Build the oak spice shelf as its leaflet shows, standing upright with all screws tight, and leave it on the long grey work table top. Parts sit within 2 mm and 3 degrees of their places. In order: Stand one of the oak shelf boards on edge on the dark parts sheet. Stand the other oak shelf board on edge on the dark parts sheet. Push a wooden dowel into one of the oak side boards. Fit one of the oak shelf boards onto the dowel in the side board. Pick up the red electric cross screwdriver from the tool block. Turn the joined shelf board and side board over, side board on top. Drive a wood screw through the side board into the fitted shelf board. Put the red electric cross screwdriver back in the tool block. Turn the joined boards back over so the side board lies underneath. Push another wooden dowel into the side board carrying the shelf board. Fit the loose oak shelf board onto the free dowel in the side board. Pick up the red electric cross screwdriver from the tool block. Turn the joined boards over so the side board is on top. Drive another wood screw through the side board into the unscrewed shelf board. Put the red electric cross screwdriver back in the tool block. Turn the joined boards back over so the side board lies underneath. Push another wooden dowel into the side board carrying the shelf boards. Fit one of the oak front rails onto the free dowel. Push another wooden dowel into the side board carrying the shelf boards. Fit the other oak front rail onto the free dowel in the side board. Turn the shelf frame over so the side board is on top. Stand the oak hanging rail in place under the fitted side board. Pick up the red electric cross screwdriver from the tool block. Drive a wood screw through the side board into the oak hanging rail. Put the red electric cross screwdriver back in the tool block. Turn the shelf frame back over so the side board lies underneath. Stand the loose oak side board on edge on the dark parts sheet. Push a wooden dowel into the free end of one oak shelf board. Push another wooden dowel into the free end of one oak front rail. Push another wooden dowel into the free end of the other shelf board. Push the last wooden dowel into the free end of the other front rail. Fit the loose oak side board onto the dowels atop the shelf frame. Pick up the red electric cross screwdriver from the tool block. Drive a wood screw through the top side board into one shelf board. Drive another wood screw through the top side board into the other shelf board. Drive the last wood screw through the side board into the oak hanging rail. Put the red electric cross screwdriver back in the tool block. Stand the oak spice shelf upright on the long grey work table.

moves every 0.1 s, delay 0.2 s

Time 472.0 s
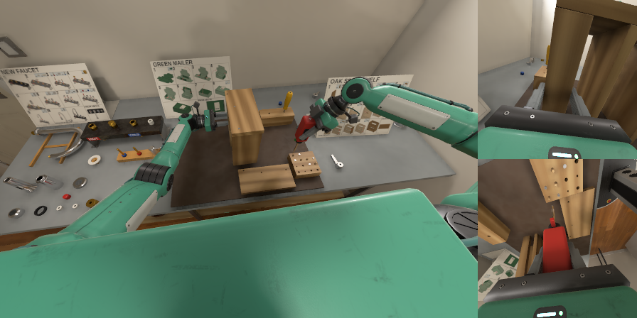C558 R561620356450587498503500400042e652567289 L490643402599499516516500401049e432618303 E491558

R513499491
R523500485500500501500
R530501481 L500499498
R532501480
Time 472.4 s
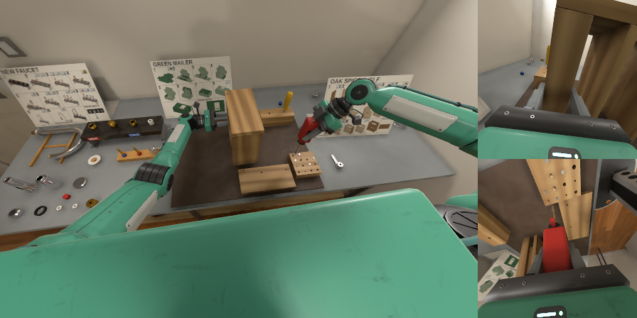C558 R565620354450587499503500400042e653565286 L490643402599499516516500401049e432618303 E491558

R530501481
R522503485500500500500
R514505491
R506507495
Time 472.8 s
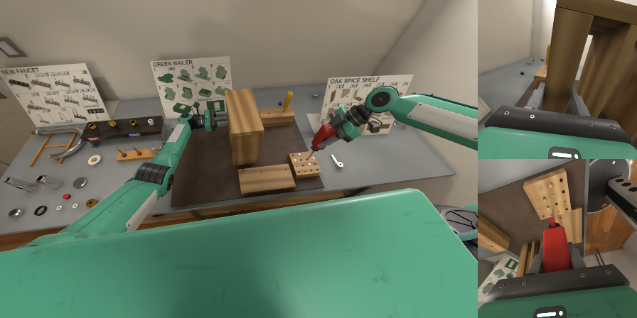C558 R578622347449586499503500400042e658558274 L490643403599499516516500401049e431618304 E491558

R501507498
R499506499
R499504499
R499502498
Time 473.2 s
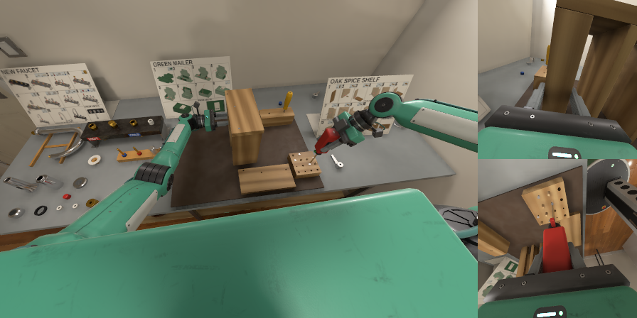C558 R580625345449586498503500400042e659557270 L490643403599499516516500401049e432618304 E491558

R500502498
hold
R499502499
hold
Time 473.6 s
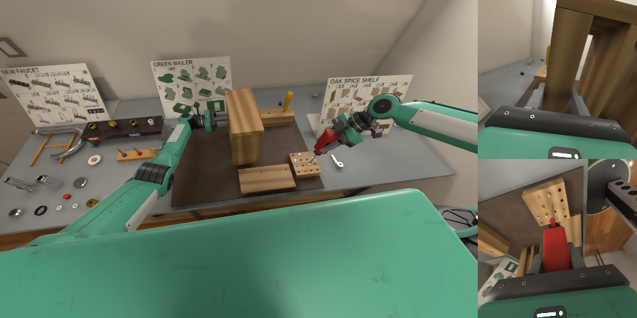C558 R581626345449586499503500400042e659557271 L490643403599499516516500401049e432618304 E491558

hold
hold
R499499498
R499498498
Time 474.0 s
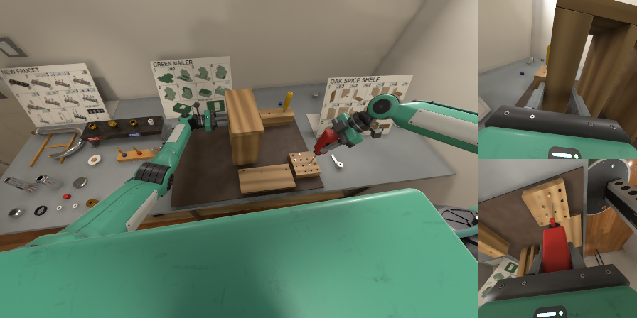C558 R581627345449586499503500400042e659557271 L490643403599499516516500401049e432618304 E491558

R499495499
R499491499
R499487499
R500485499
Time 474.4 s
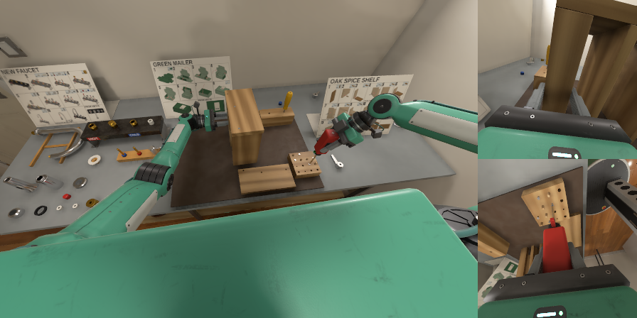C558 R580626345449586498503500400042e659557271 L490643403599500516516500401049e432618304 E491558

R500484499
R499482499
R499478499
R499475499
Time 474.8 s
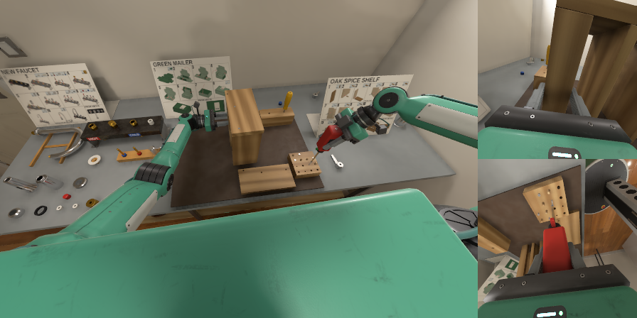C558 R581620345449586499503500400042e659556270 L490643403599500516516500401049e432618304 E491558

R499476499
R499481498
R499488499
hold
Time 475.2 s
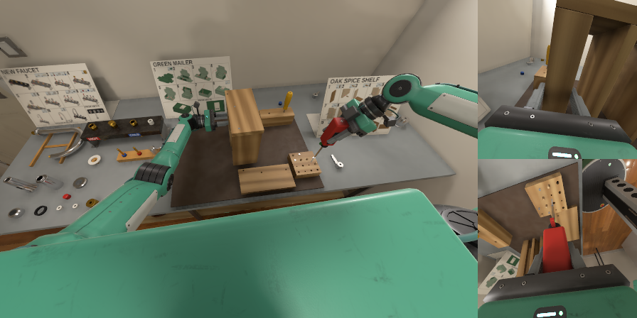C558 R580611345449586499503500400042e659554269 L490643403599500516516500401049e432618304 E491558

hold
hold
hold
hold
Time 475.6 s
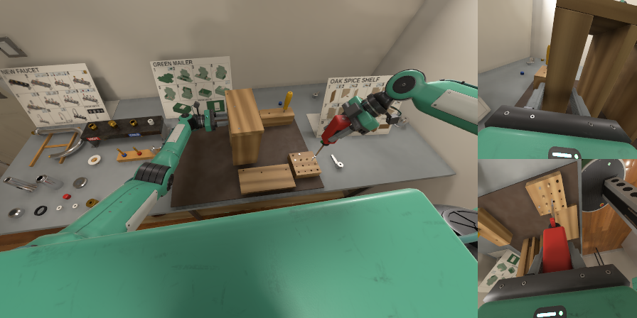C558 R580609345449586499503500400042e659554269 L490643403599500516516500401049e432618304 E491558

R496486500500502500500
R493471503500504500500
R489455507500506499500
R486444509500507499500
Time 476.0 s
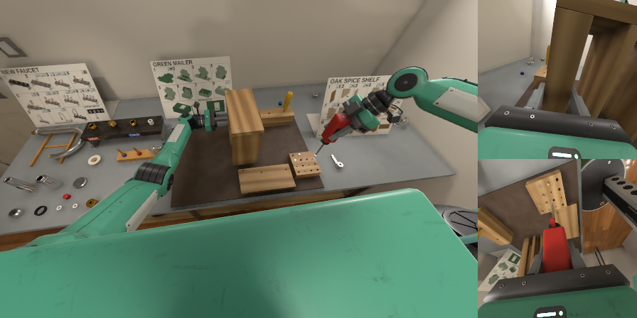C558 R579606346449586499501500400042e659554269 L489643403599500516516500401049e431618304 E491558

R484438509500508499500
R484438509500508500500e493501528
R484439510500508500500e490499532
R483440511500508500500e487499537
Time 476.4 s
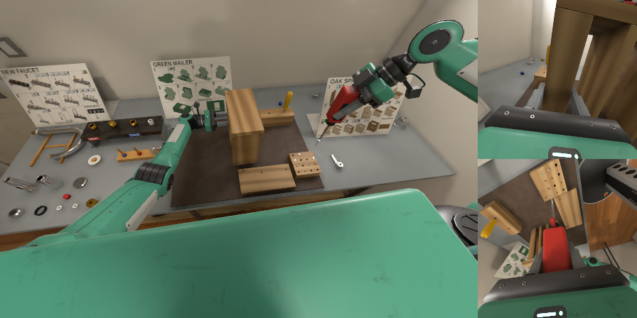C558 R574583350451587505490500400042e658555275 L490643403599500516516500401049e432618304 E491558

R478446512500508499500e483499543
R473454516501508499500e480495546
R467464520501508500500
R462473523500508500500
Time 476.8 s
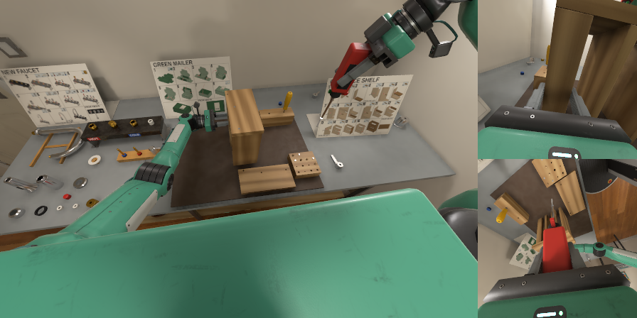C558 R566560355452587510478500402042e652555289 L490644403599500516516500401049e432618304 E491558

R455483527500508500500
R450491530501509501500
R447496532501509501500
R446498533501508501500
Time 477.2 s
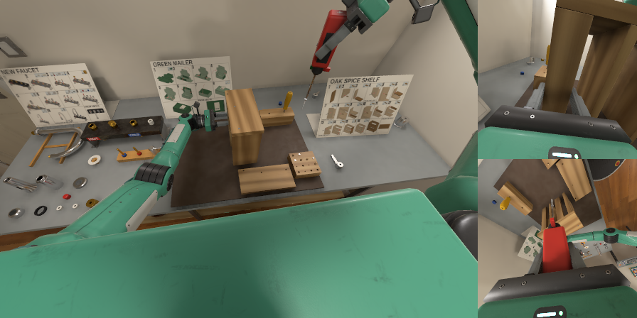C558 R549550366454587516467500406042e640552309 L490643403599500516516500401049e432618303 E491558

R445499533501508500500
R446499533501508500500e453491535
R446499533501509501500e454491530
R446499533501509501500e452491527
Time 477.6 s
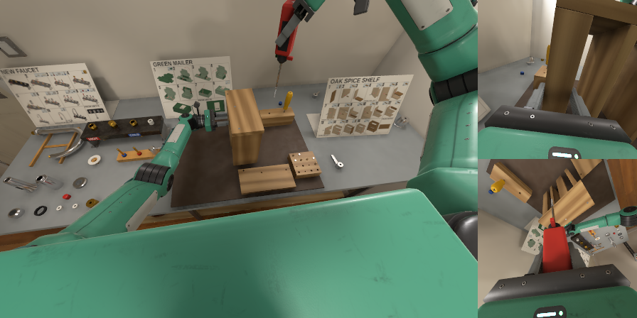C558 R527549381456587522455500411042e622550327 L490643402599500516516500401049e432618303 E491558

R446500533501508501500
R447501533501508501500
R448508532501506501500
R452514529502504500500
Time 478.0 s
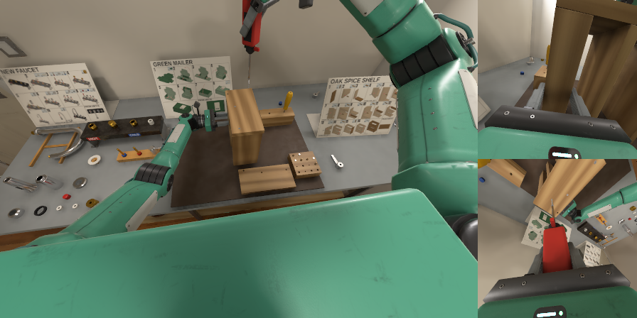C558 R504550395458587527445499417042e602545339 L490643402599500516516500401049e432618303 E491558

R466517520
R482517510
R495513503
R501509500500500501500
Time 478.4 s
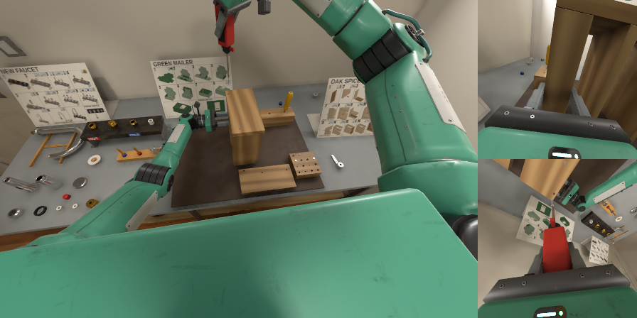C558 R487556406460586530440500420042e583545344 L491643402599499516516500401049e433619303 E491558

hold
hold
hold
R499500497
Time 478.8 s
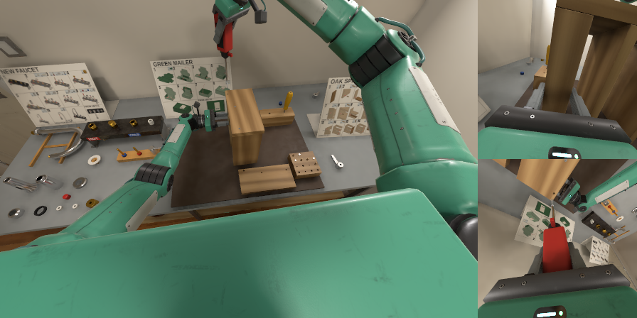C558 R486559407459586530440500420042e582548345 L490643402599500516516500401049e432619303 E491558

R499502496499500499500
R499504494
R499505493498500499500e499500500
R499506494
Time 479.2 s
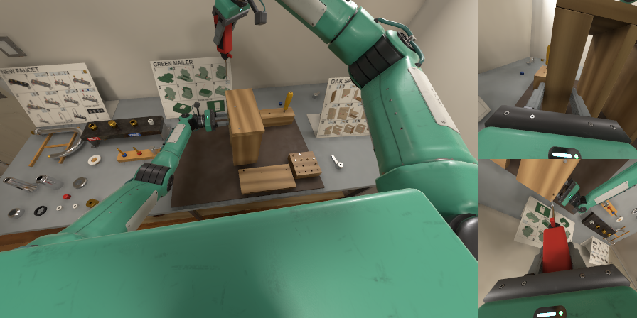C558 R486560406460587530440500420042e582548345 L490643402599499516516500401049e432619303 E491558

R499505495
R499505497
R500504498
R500503498
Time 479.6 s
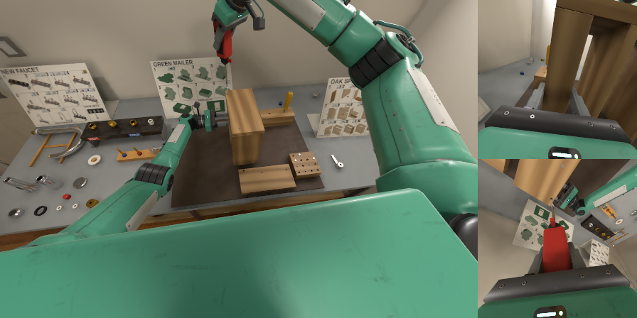C558 R485564404460587528440499420042e582549345 L490643402599499516516500401049e432619303 E491558

R500503498
R500502498
hold
R500499498
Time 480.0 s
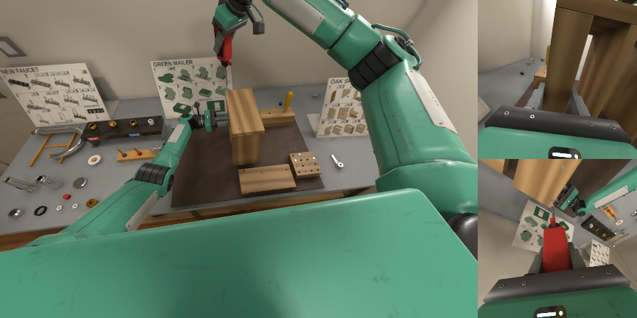C558 R485566404460587528440499420042e583550345 L490643402599499516516500401049e432619303 E491558

hold
hold
hold
hold
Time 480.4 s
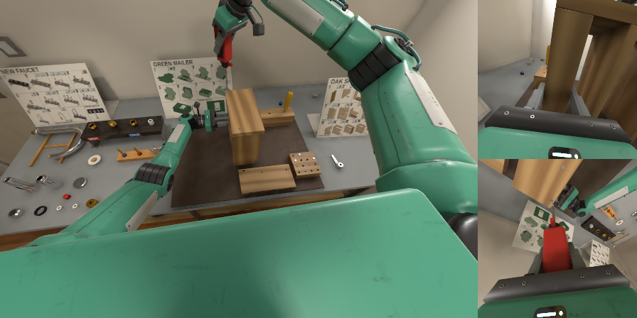C558 R485566404460587528440499420042e583550345 L490643402599499516516500401049e432619303 E491558

R500499498
R500501498
R500502498
R500501499
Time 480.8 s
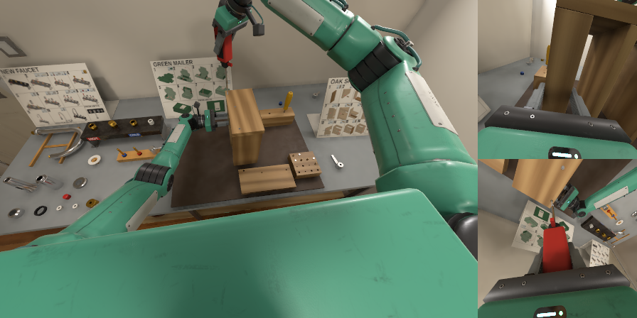C558 R486566404460587528440499420042e583550345 L490643402599499516516500401049e432619303 E491558

hold
hold
R499499498
hold
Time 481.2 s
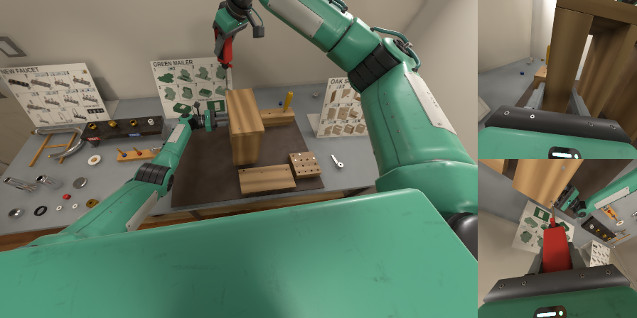C558 R486567404460587528440499420042e583551345 L490643402599500516516500401049e432619303 E491558

R500498498
hold
hold
R500499498
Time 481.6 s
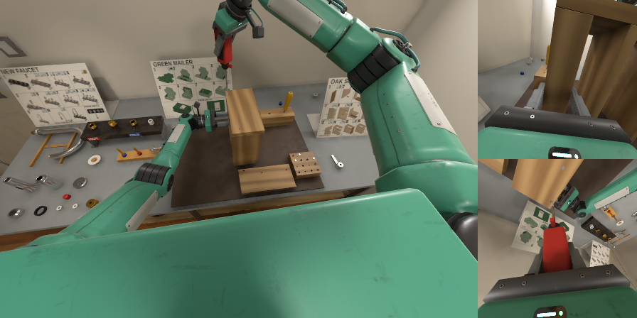C558 R485568404460587528440499420042e583551345 L490643402599499516516500401049e432619303 E491558

R500500498
R500501499
R500502499
R500503498
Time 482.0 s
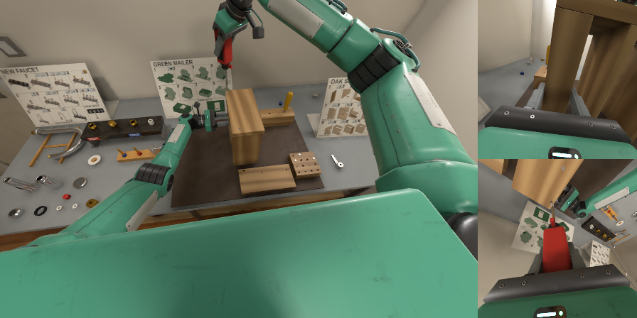C558 R485568404460587528440499420042e583551345 L490643402599499516516500401049e432619303 E491558

R500505498
R500507499
R500509500
R499511500
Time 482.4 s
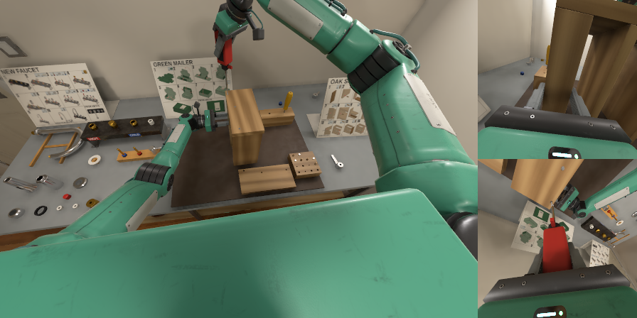C558 R485568404460587529440499420042e584552345 L490644402599499516516500401049e432618303 E491558

R499512500
R499513500
R500514500
R499515500
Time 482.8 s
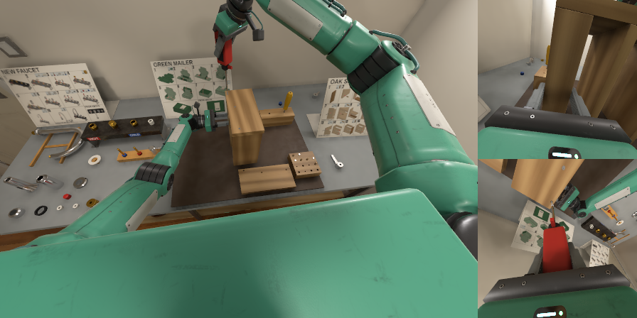C558 R485569404460587529441499420042e584552345 L490644403599499516516500401049e432618304 E491558

R499515500
R499515500
hold
hold
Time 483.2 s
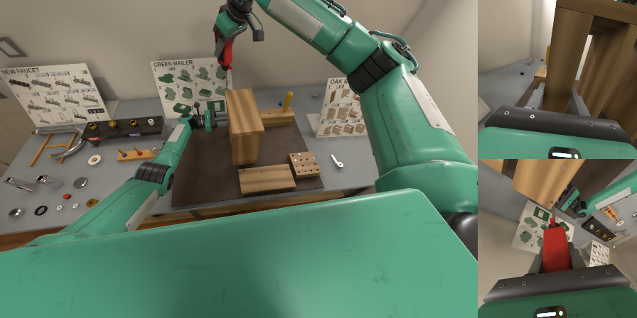C558 R485569405460587529441499419042e584553345 L490644403599499516516500401049e432618304 E491558

hold
hold
hold
hold
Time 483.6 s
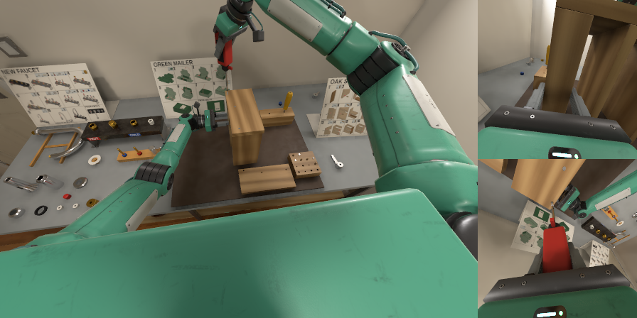C558 R485569405460587529441499419042e584553345 L490644403599499516516500401049e432618304 E491558

hold
R499511500
R499510500
R499509500
